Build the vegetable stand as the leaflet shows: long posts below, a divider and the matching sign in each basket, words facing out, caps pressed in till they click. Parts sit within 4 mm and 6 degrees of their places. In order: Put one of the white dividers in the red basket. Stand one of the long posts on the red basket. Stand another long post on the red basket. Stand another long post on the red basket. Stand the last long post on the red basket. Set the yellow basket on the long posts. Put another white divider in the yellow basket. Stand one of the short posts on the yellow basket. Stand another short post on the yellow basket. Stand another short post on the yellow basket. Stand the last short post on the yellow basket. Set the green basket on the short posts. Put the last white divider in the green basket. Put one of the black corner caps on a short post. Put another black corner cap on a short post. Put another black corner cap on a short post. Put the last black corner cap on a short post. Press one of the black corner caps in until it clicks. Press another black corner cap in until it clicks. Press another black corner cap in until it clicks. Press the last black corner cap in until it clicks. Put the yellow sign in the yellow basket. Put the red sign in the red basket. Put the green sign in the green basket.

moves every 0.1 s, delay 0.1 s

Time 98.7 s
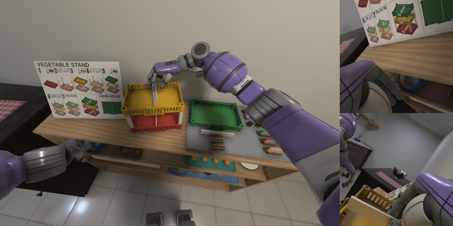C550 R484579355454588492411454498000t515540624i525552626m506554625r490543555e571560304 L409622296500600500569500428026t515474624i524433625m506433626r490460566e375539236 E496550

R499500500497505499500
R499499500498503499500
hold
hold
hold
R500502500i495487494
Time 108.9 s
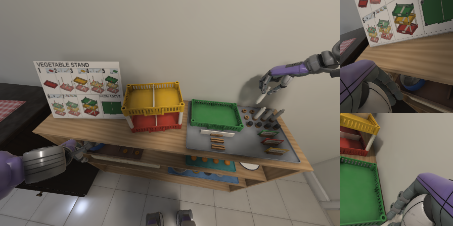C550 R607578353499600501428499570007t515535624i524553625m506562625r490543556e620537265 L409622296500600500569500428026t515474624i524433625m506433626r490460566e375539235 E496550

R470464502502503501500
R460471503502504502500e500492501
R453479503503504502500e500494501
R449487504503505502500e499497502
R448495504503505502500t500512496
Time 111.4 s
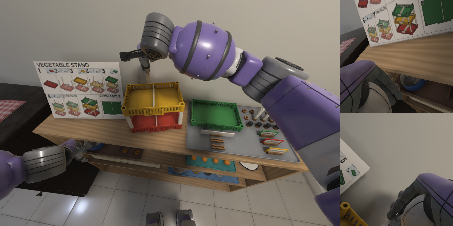C550 R471562364491595530468469590007t515536624i523553625m505561625r490543556e556541312 L409622296500600500569500428026t515474624i524433625m506433626r490460566e375539236 E496550

R452503502504505502500t500515495i499495499e452500500
R459507502503504502500e459502498
R471510502503503502500
R485512502502502501500
R494508501501501501500
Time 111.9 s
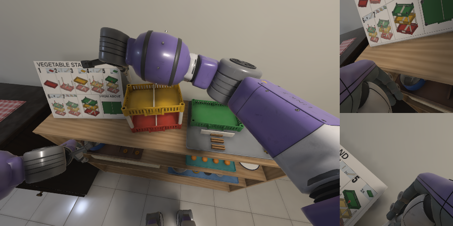C550 R452566365490593536476463590006t515536624i524553625m505561625r490543556e537543312 L409622296500600500569500428026t515474624i524433625m506433626r490460566e375539235 E496550

hold
hold
hold
R500501500
R499502500
R498504500500501499500
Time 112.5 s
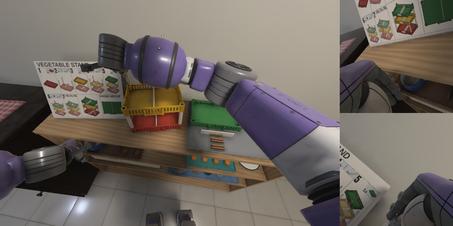C550 R451567365490593536476463590006t515536624i524553625m505561625r490543556e536544311 L409622296500600500569500428026t515474624i524433625m506433626r490460566e375539235 E496550

R496504500
R496505500
R497504501500500499500
R499504501
R500502500
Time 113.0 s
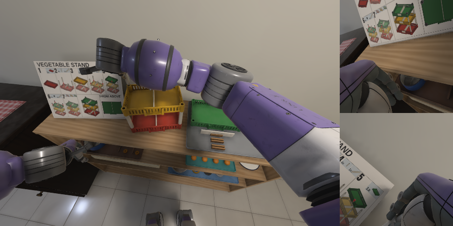C550 R450569366492593536476463590006t515536624i524553625m505561625r490543556e534544311 L409622296500600500569500428026t515474624i524433625m506433626r490460566e375539235 E496550

R501502498
hold
R501501498
R501501498
R500501499499500500500
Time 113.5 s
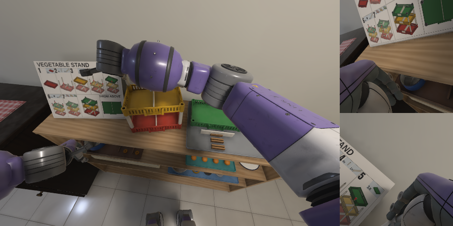C550 R450570364492593536476463590006t515536624i524553625m505561625r490543556e534545311 L409622296500600500569500428026t515474624i524433625m506433626r490460566e375539235 E496550

R499500502496500499500e498492501
R498500504493500498500e495485501
R498499506492500498500e493482501
R498500507492500498500e492483500
R499501507492500498500e491486500
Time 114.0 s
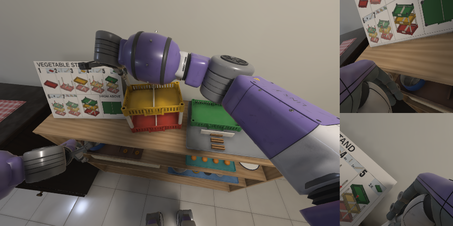C550 R450570367495597524475476594006t515536624i524553625m505561625r490543556e532538311 L409622296500600500569500428026t515474624i524433625m506433626r490460566e375539236 E496550

R499500507492500498500e490487499
R498500507492500498500e489489498
R498501506493500498500e488490497
R498502506493500498500e488490497
R498502506493500498500t499515495m500488494e487491496
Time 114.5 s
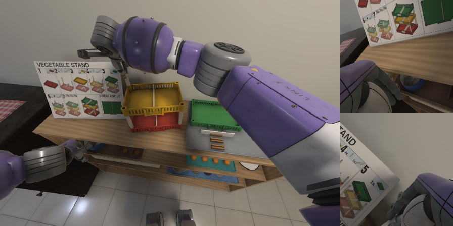C550 R449571370498599511475489596006t515536624i524553625m505561625r490543556e526532310 L409622296500600500569500428026t515474624i524433625m506433626r490460566e375539236 E496550

R499503506494500498500e486493496
R499502506494500499500e487494495
R499502504496500499500e490496497
Re495498499
hold
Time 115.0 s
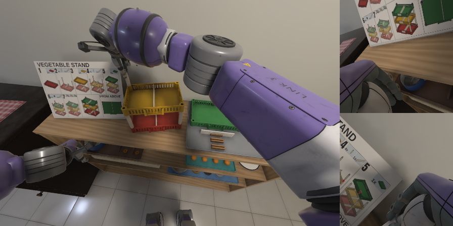C550 R448572371501600503475498597006t514535624i524552625m506561625r490543556e520529308 L409622296500600500569500428026t515474624i524433625m506433626r490460566e375539236 E496550

hold
Rt500515495m500489495
Rt500507498i499498499m500495498
Rt500499500i500501500m499500500
Rm500501500
Rt500498500i500502500m500502500
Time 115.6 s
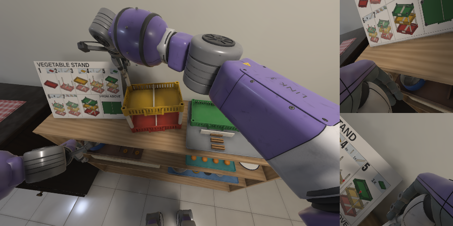C550 R448572371501600503475498597010t514533624i524553625m505563625r490543556e520529308 L409622296500600500569500428026t515474624i524433625m506433626r490460566e375539236 E496550

R500500500t500498500i500503500m500502500
Rt500497500i500504500m500503500
R500499500t501492500i500514500m500509500r500499504
R500498500t501489500i500517500m501512500r500499505
R500490500m501508500r500499505
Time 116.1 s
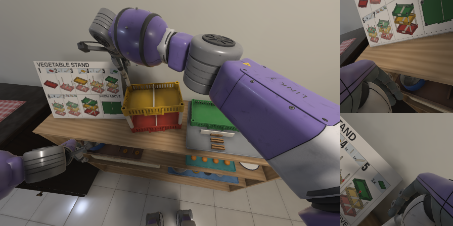C550 R449571371501600503475497597032t515524624i524569625m506574625r490542560e520529308 L409622296500600500569500428026t515474624i524433625m506433626r490460566e375539236 E496550

R501481500m501502500r500499505e501484500
R508477499m500498500r500499505e510481503
R518479498r500499504e522486506
R534489496499499500500e541495511
R546500496e555501512
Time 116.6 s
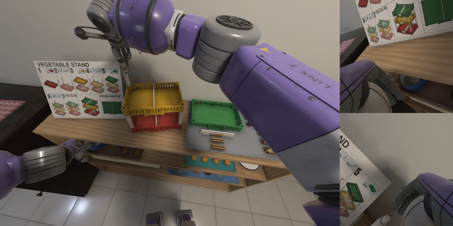C550 R456562370501600503474497597037t515521624i524572625m506573625r490540566e530523311 L409622296500600500569500428026t515474624i524433625m506433626r490460566e375539236 E496550

R553509495499499500500e560506509
R555510494e560509504
R554510493499499500500e557513500
R554513493e555514496
R554511494499499500500e554510491
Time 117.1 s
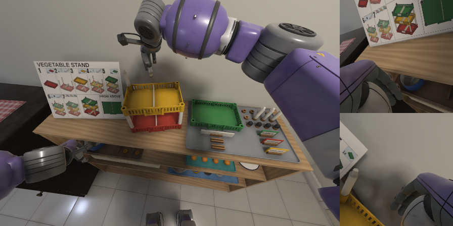C550 R484567367500600502473498596037t515521624i524572625m506573625r490540566e561528313 L409622296500600500569500428026t515474624i524433625m506433626r490460566e375539235 E496550

R554510494499498500500e551508487
R554512494e549508484
R554513494e548508481
R553511494499499500500e545506479
R554511494e544506475
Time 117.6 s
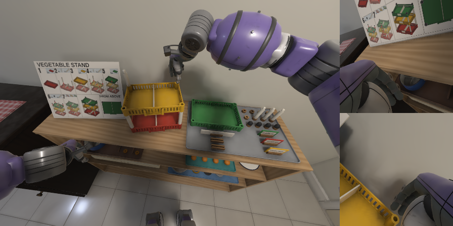C550 R513573364500600502471498596037t515521624i524572625m506573625r490540566e587532303 L409622296500600500569500428026t515474624i524433625m506433626r490460566e375539235 E496550

R554511494500499500500e541505472
R553510494500499500500
R553512494
R553511494499499500500
R553511494
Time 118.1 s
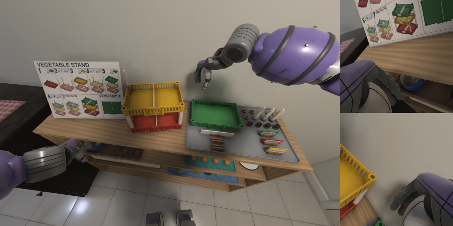C550 R541579360500600501469499595037t515521624i524572625m506573625r490540566e607535287 L409622296500600500569500428026t515474624i524433625m506433626r490460566e375539236 E496550

R554511494500499500500
R554511494
R554511494499499500500
R553511494
R553511494500499499500
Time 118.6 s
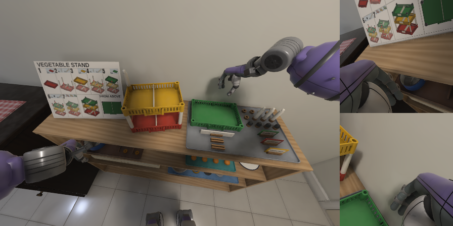C550 R570585357500600501467499594037t515521624i524572625m506573625r490540566e618535270 L409622296500600500569500428026t515474624i524433625m506433626r490460566e375539236 E496550

R553511494500499499500
R555512494499499500500
R553511494
R554511494500499500500
R552512494500498500500
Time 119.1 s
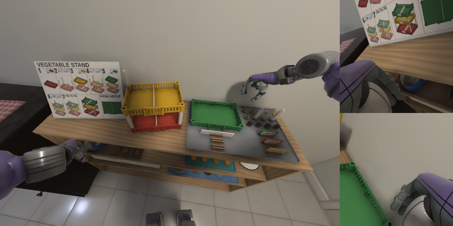C550 R598591354500600500466500594037t515521624i524572625m506573625r490540566e623535259 L409622296500600500569500428026t515474624i524433625m506433626r490460566e375539236 E496550

R551514494
R546516495500499499500
R540517496500499499500
R526518497e499501504
R514517498
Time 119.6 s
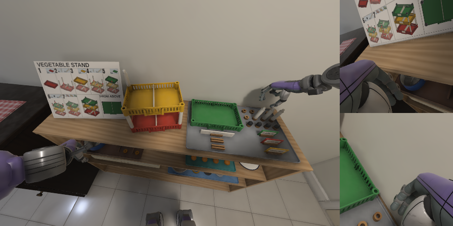C550 R620599351500600500464500593037t515521624i524572625m506573625r490540566e623536258 L409622296500600500569500428026t515474624i524433625m506433626r490460566e375539236 E496550

R505510500
hold
hold
hold
R500509500t500505500i500496500m500495500
R500517501
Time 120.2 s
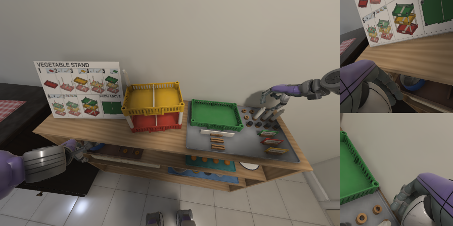C550 R622602351500600500464500593037t515521624i524572625m506573625r490540566e623536259 L409622296500600500569500428026t515474624i524433625m506433626r490460566e375539236 E496550

R499522501i500496500
R499521500t500504500i500495500m500495500
R500515500t500504500
R500508500t500504500i500495500m500495500
R500504500t500504500i500495500m500495500
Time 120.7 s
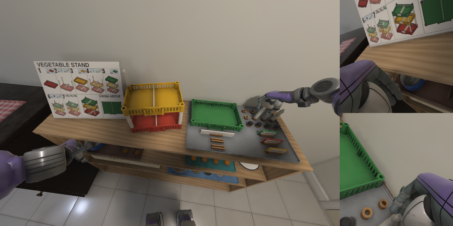C550 R622612351500600500464500593022t515528624i524565625m506565625r490540566e622539261 L409622296500600500569500428026t515474624i524433625m506433626r490460566e375539236 E496550

Rt500504500i500495500m500495500
Rt500504500i500495500m500495500
Rt500504500i500495500m500495500
Rt500499500i500499500m500495500
Rt500504499i499498499m500499499
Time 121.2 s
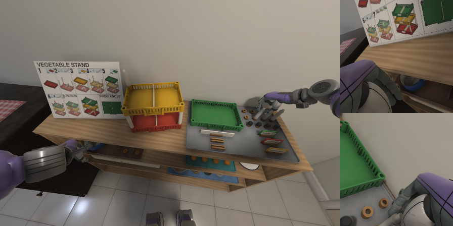C550 R622612351500600500464500593012t515531625i524559626m506558626r490540566e622539261 L409622296500600500569500428026t515474624i524433625m506433626r490460566e375539236 E496550

R500499500t501512496i499496498m500497497r500500498
R500495500t501515495i499495498r500500497
R500491500t501513496m500496498
R500486500t501511497i499493498m500495498r500500497
R500482500m500494498r500500497
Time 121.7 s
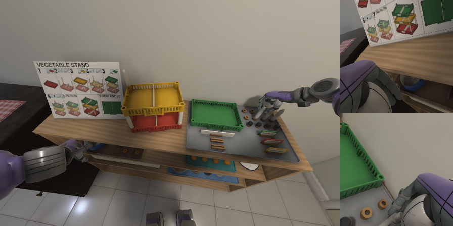C550 R622610351500600500464500593010t515534624i524559625m506558625r490540563e622538260 L409622296500600500569500428026t515474624i524433625m506433626r490460566e375539236 E496550

R500477501t501511497
R500475500t501512497r500500497
R500471500t501513496
R499468500r500501497
R497464500m499494497
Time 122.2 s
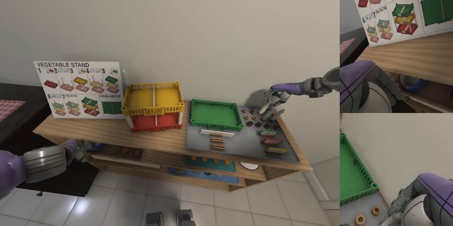C550 R621597351500600500464500593010t515533624i524559625m507558625r490540559e623535257 L409622296500600500569500428026t515474624i524433625m506433626r490460566e375539236 E496550

R495462499
R491462498i498492497r500501499
R487461498501500501500
R479461497
R470463495502500501500t502513496r500501499
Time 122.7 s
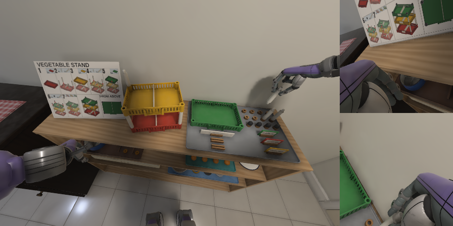C550 R617576350500600501464499593010t515534624i524559625m506558625r490542556e624531255 L409622296500600500569500428026t515474624i524433625m506433626r490460566e375539236 E496550

R460470494502501501500t502515495m500494497
R454478493503501501500t502516495i499491497m500493497
R449487492503501501500
R447494491503501501500
R447498492503501502500
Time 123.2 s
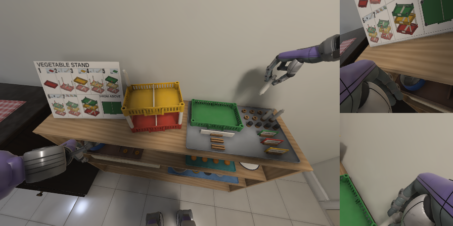C550 R594564347499600506466494594009t515534624i525559625m506558625r490543556e625530252 L409622296500600500569500428026t515474624i524433625m506433626r490460566e375539236 E496550

R446499492503501502500
R447499491503501502500
R446499491503500502500e496499515
R448499492503500502500e494498520
R447499492503501502500
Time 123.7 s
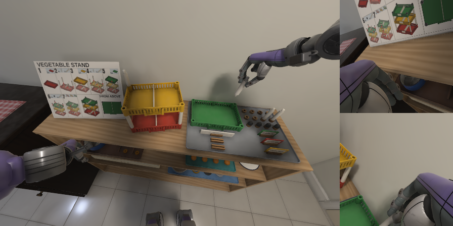C550 R565563343496599512467487593009t515534624i525559625m506558625r490543556e623530259 L409622296500600500569500428026t515474624i524433625m506433626r490460566e375539236 E496550

R447500491503501501500
R448498492503501501500
R447499495503501502500
R447499498503501502500
R446498499503501501500e468500546
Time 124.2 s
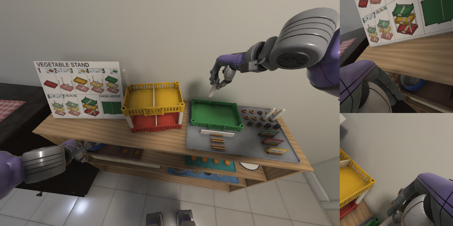C550 R537562339494598518469481593009t515534624i525559625m506558625r490543556e614531278 L409622296500600500569500428026t515474624i524433625m506433626r490460566e375539235 E496550

R445498498503501501500e463499546
R446498495503501501500e460500542
R446500491503501501500e456501540
R448499487504501501500e453500536
R449501484504501501500e450501533
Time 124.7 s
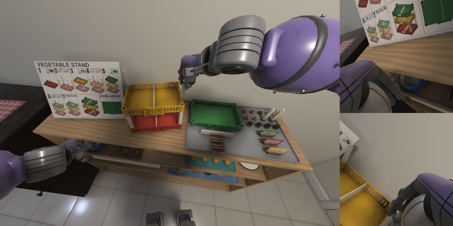C550 R506562336493597524472475593009t515534624i525559625m506558625r490543556e592532300 L409623296500600500569500428026t515474624i524433625m506433626r490460566e375539236 E496550

R449500484503501501500e447500529
R449500487503501501500e444499524
R448499489503501502500e442499520
R448500491503501502500e442499515
R448501491503501501500e442500510
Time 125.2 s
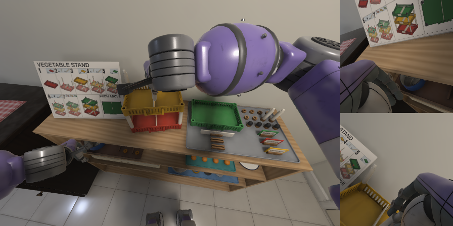C550 R481562330491595529474470592009t515534624i525559625m506558625r490543556e562531312 L409622296500600500569500428026t515474624i524433625m506433626r490460566e375539235 E496550

R449500491504500501500e444499504
R453503492504500501500e450501500
R459507493503501501500e456503498
R471511495502501501500
R484513498502500501500
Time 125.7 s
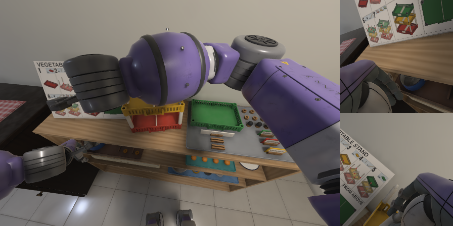C550 R456564326491593535476464590009t515534624i525559625m506558625r490543556e538532313 L409622296500600500569500428026t515474624i524433625m506433626r490460566e375539236 E496550

R495508500
R499503500
hold
Ri497490496
hold
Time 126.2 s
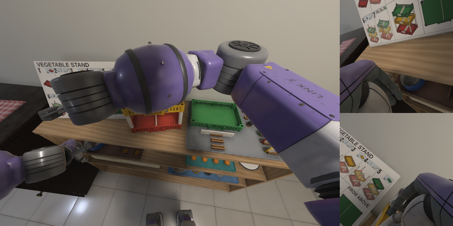C550 R454566326490593536476463590009t515534624i525559625m506558625r490543556e536533313 L409622296500600500569500428026t515474624i524433625m506433626r490460566e375539235 E496550

R501502500
R502505500499500501500
R502506501
R501505501
R500503500
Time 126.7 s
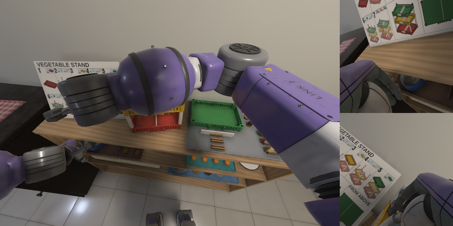C550 R455568326489593535476463590009t515534624i524558625m506558625r490543556e537535313 L409622296500600500569500428026t515474624i524433625m506433626r490460566e375539235 E496550

R500502499
R500501498
R501501498
R501501498
hold
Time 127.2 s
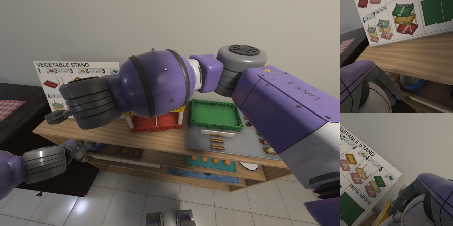C550 R455569325489593535476463590009t515534624i524558625m506558625r490543556e537535313 L409622296500600500569500428026t515474624i524433625m506433626r490460566e375539235 E496550

R500501499499500500500
R499500502495500499500
R498499506492500498500
R498499507491500498500
R498500507492500498500
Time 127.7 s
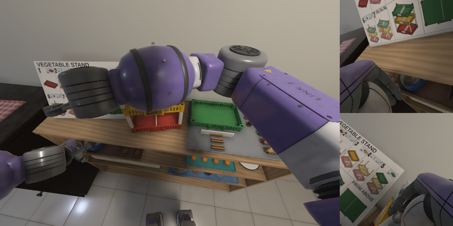C550 R455569327492596526476472593009t515534624i524558625m506558625r490543556e537536313 L409622296500600500569500428026t515474624i524433625m506433626r490460566e375539235 E496550

R498501507492500498500
R498500507492500498500e500496500
R499501506493500498500
R498501506493500498500
R498502506493500499500
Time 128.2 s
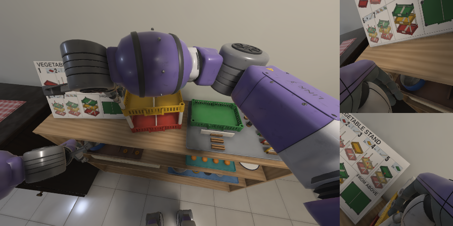C550 R454570330495599513475487596009t515534624i524558625m506557625r490543556e537535313 L409622296500600500569500428026t515474624i524433625m506433626r490460566e375539236 E496550

R498501507493500499500
R499502506494500498500
R499503505494500498500
R499503503
hold
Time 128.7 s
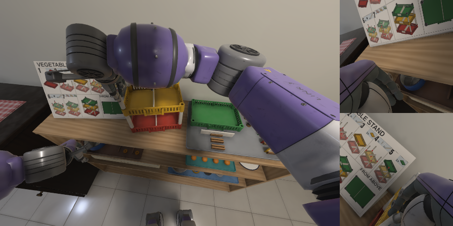C550 R453571332498600502475498597009t515534624i524558625m506557625r490543556e536535312 L409622296500600500569500428026t515474624i524433625m506433626r490460566e375539236 E496550

hold
hold
Rt500508498i499495499m500497499
R500501500t500501500i500499500m500499500
Rt500499500i500501500m500501500
Rt500499500i500502500m500502500
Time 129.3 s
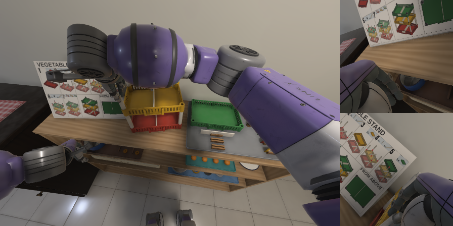C550 R453572332498600502475497597012t515532625i524559626m506558625r490543556e536535312 L409622296500600500569500428026t515474624i524433625m506433626r490460566e375539236 E496550

Rt500498500i500502500m500503500
Rt500498500i500503500m500503500
Rt500492500i500509500m500510500r500499504
R500498500t500490500i500511500m500512500r500499505
R500489500r500499505
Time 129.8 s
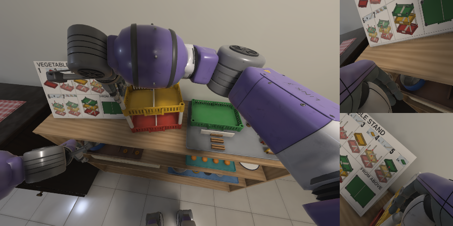C550 R453571332498600502475497597028t515525625i524569626m506568625r490542559e536535312 L409622296500600500569500428026t515474624i524433625m506433626r490460566e375539236 E496550

R501480500r500499505
R507476501r500499505
R516479502r500499504
R531488503500499500500e530493503
R545499505
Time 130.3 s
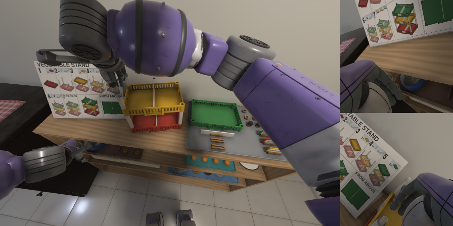C550 R463562333498600503474497597037t515521625i524573626m506573625r490540565e542531313 L409622296500600500569500428026t515474624i524433625m506433626r490460566e375539236 E496550

R552506505499499499500r500500501
R552510505499499499500
R552510505
R552511505500499500500e554508488
R553510506e554506484
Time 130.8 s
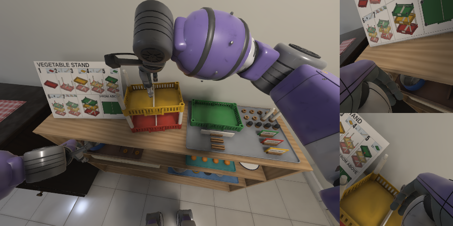C550 R487566336498600502473497596037t515521625i524573626m506573625r490540566e570536310 L409623296500600500569500428026t515474624i524433625m506433626r490460566e375539236 E496550

R553511506499499499500e553506480
R553511505e550506476
R553511505499499499500e549505472
R552511505e546504468
R552511505500499500500e544503465
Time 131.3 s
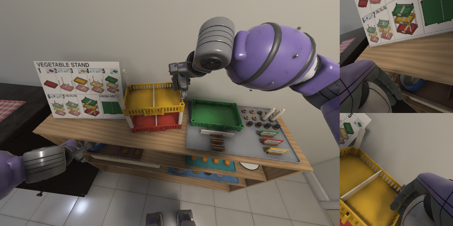C550 R515572338499600501471498596037t515521625i524573626m506573625r490540566e596538297 L409622296500600500569500428026t515474624i524433625m506433626r490460566e375539236 E496550

R552510506500499500500e541501462
R552511505e536500462
R552509506500499500500e532496460
R553512505
R552510505500499500500
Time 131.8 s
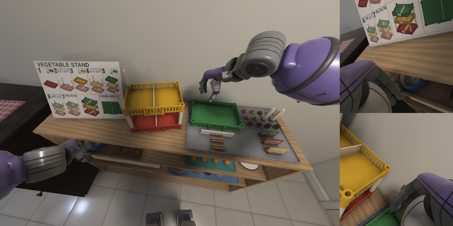C550 R543578341498600501469498595037t515521625i524573626m506573625r490540566e615538276 L409622296500600500569500428026t515474624i524433625m506433626r490460566e375539236 E496550

R552511505499499499500
R553511506
R552511505500499500500
R552511505
R553510505
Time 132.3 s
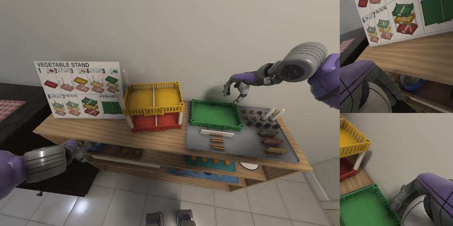C550 R574584344499600501467499594037t515521625i524573626m506573625r490540566e623535259 L409622296500600500569500428026t515474624i524433625m506433626r490460566e375539236 E496550

R552510506500499499500
R553511506
R552511505
R553511505500499500500
R553511505
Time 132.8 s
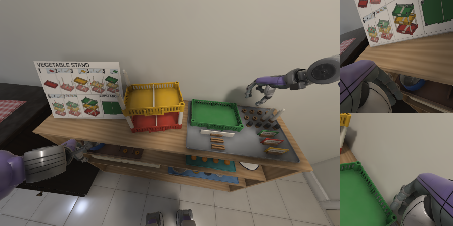C550 R602590347499600501466499594037t515521625i524573626m506573625r490540566e625533252 L409622296500600500569500428026t515474624i524433625m506433626r490460566e375539236 E496550

R553511506500499499500
R552512505499499499500
R549514505
R545516504500499499500
R539517504
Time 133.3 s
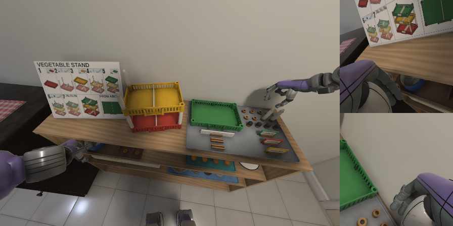C550 R625596349499600500464500593037t515521625i524573626m506573625r490540566e624536256 L409622296500600500569500428026t515474624i524433625m506433626r490460566e375539236 E496550

R526517503500499499500
R513516501e497503509
R505510500
hold
hold
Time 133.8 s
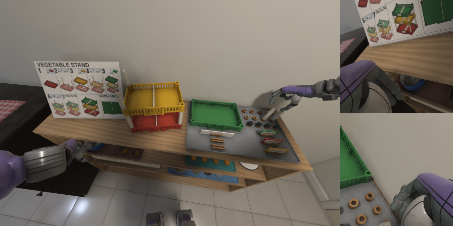C550 R633602350500600500464500593037t515521625i524573626m506573625r490540566e622538260 L409622296500600500569500428026t515474624i524433625m506433626r490460566e375539236 E496550

hold
R500508500t500504500i500496500m500497500
R500517501t500506500i500494500m500495500
R500522501i500494500
R500521500t500505500i500494500m500495500
R500515500t500505500i500494500m500495500
